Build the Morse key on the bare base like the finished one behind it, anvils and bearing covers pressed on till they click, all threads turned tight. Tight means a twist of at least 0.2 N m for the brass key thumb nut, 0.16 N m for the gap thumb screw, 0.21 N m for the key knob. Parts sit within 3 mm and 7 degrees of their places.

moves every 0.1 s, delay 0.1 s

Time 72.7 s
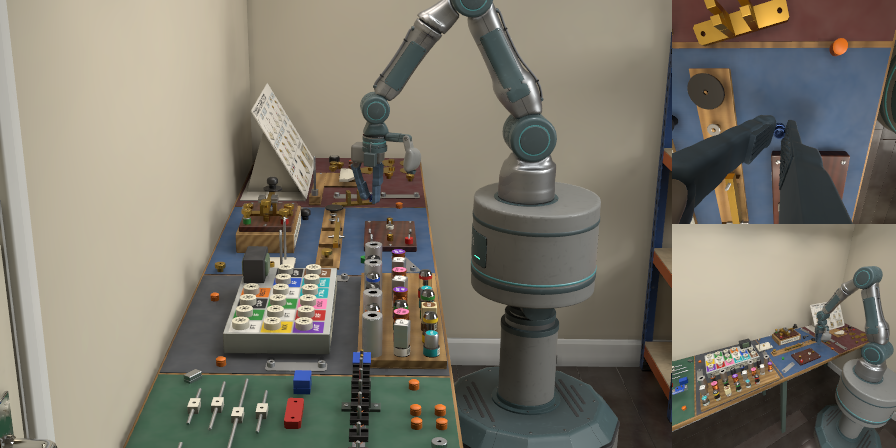C520 R526719892499600501594501466012e587581896

R520488444498502499500
R520490446498503499500
R516498454
R512507465499502500500
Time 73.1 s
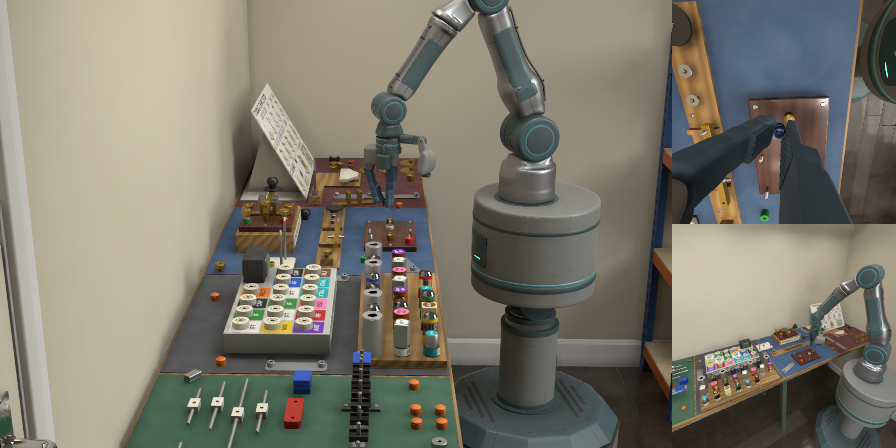C520 R534715867499600501593501462012e595579886

R507513480
R503514492
R501509500
hold
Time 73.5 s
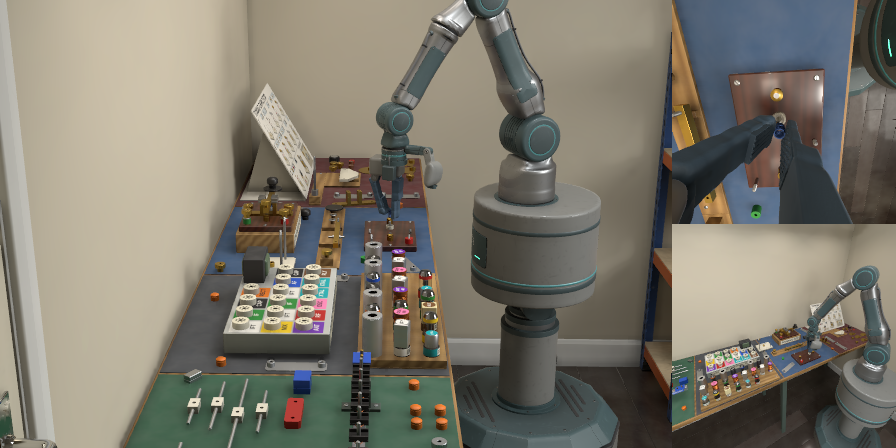C520 R536720861500600500592500461012e592580883

hold
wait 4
R500499501
hold
R501499501
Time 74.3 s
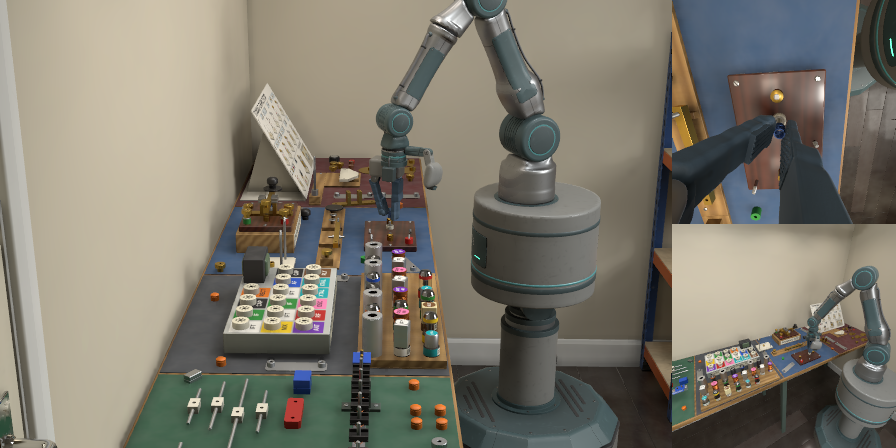C520 R536721861500600500592500461012e591581883

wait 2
R501500501
R501501501500499500500
R502503501
R502504501
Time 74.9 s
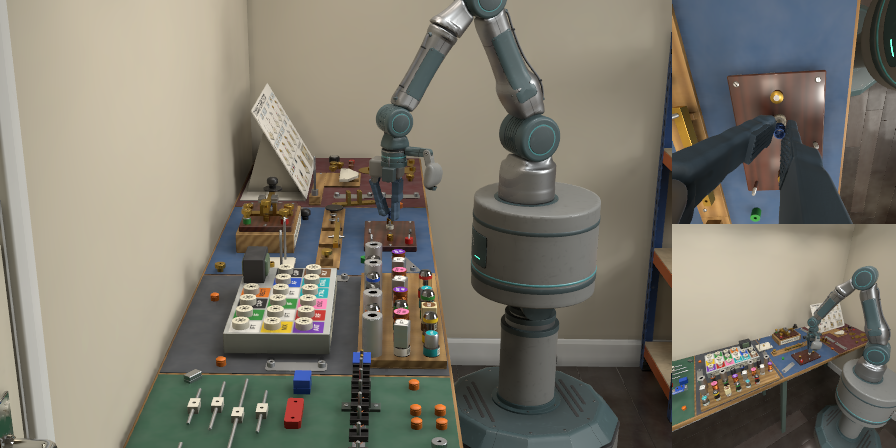C520 R536721862500600500592500462012e591581882

R501505501
R500505501
R501505501
R501499500
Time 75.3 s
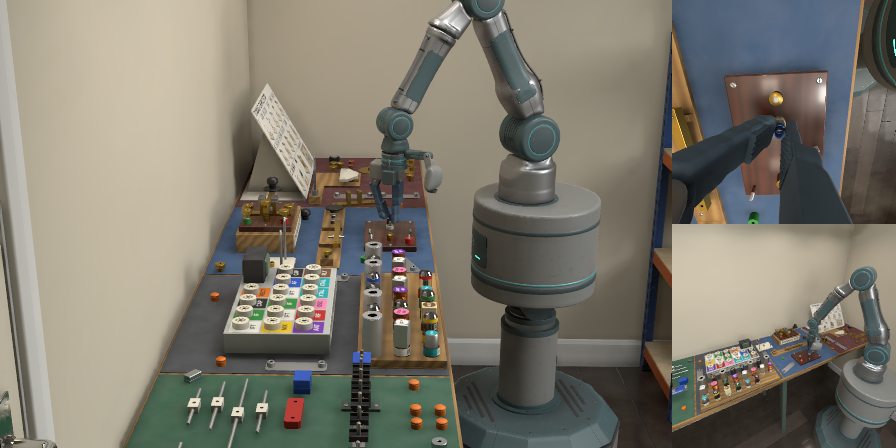C520 R536723862500600500593500462012e590581882

hold
hold
R501499501
hold
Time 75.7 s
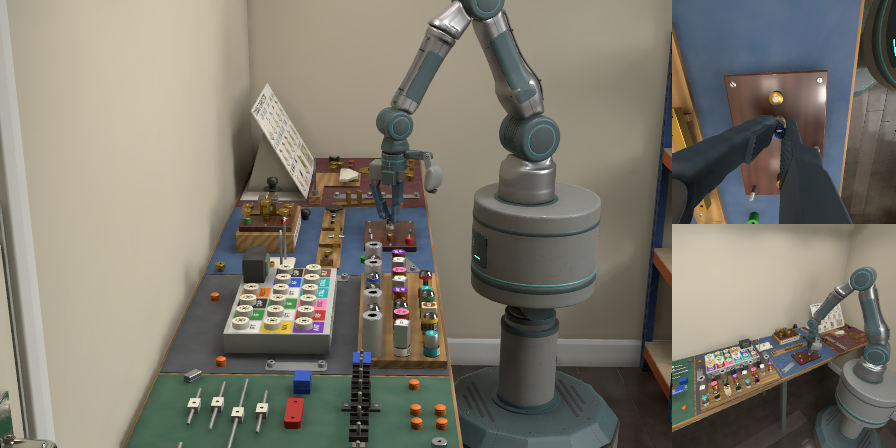C520 R536723862500600500593500462012e590581882

hold
R501494501
R501491501
R501492501
hold
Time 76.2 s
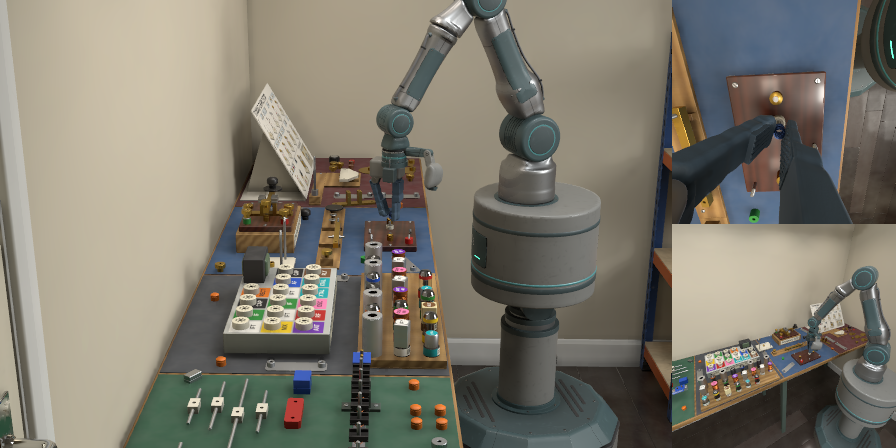C520 R536721862500600500593500462012e591581883

hold
hold
R500500499
R499501498
R499502498
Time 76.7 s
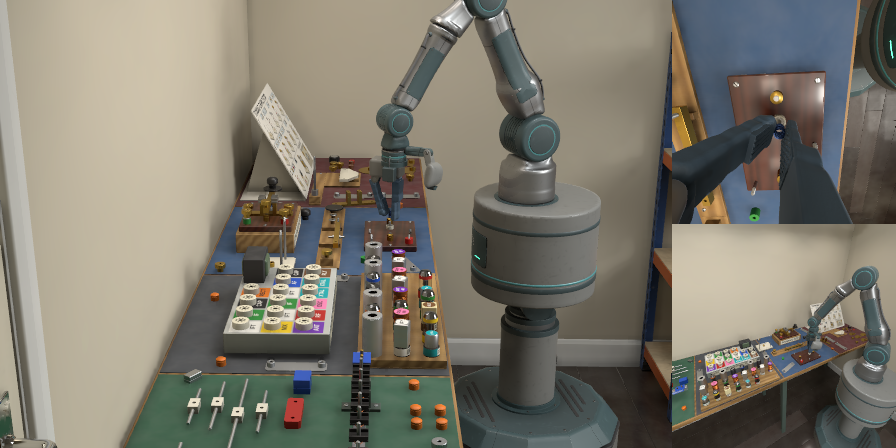C520 R536721861500600500593500462012e591581882

R500504499
R501505500
R501505500
R501504500
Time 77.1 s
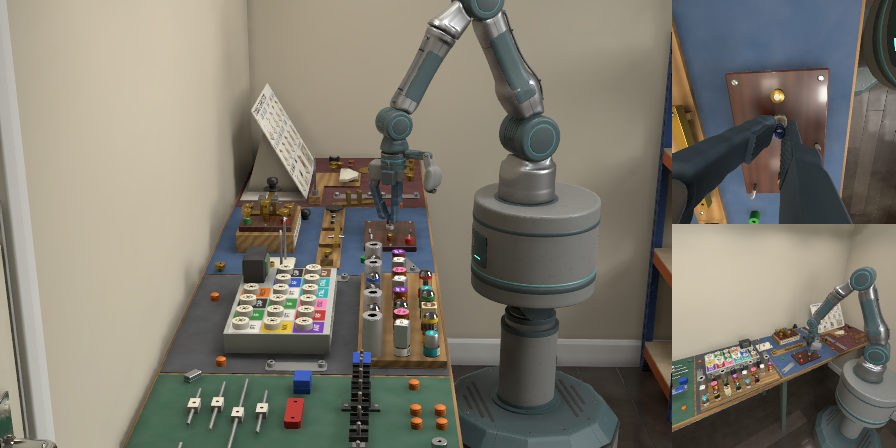C520 R536723861500600500593500462012e589582881

R501505501
R501504501
R501502501
R501500500
